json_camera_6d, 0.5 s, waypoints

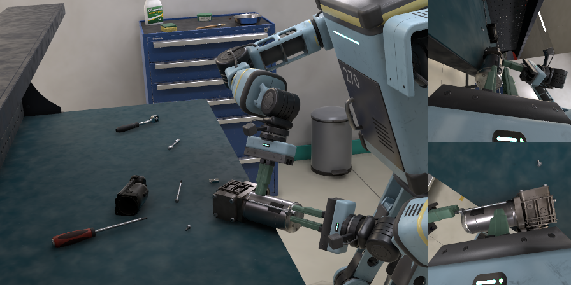R 111 113 1457, -22 97 -1, -81 -18 56, 0. L 186 160 1376, -80 -18 57, 18 -98 -6, 14. Base. Camera 697, -5 -94 -34
{"right": {"position": [0.111, 0.113, 1.457], "rotation": [-0.541, -0.131, -0.830, -0.811, -0.179, 0.557], "gripper": 0.000}, "left": {"position": [0.186, 0.160, 1.376], "rotation": [-0.568, -0.051, -0.822, 0.176, -0.983, -0.061], "gripper": 0.014}, "base": [0.000, 0.000, 0.000]}

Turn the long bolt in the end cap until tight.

{"right": {"position": [0.111, 0.122, 1.460], "rotation": [-0.545, -0.121, -0.830, -0.811, -0.178, 0.558], "gripper": 0.000}, "left": {"position": [0.187, 0.158, 1.376], "rotation": [-0.288, -0.728, -0.622, 0.514, -0.666, 0.541], "gripper": 0.000}, "base": [0.000, 0.000, 0.000]}
